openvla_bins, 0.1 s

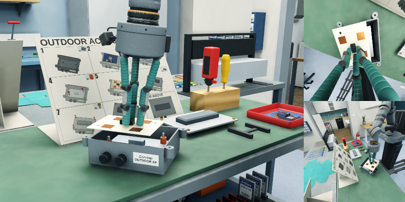R -41 36 684, -11 96 25, -20 -27 94, 19. Camera 314, 1 -97 -24

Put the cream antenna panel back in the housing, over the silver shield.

130 133 133 128 128 128 24
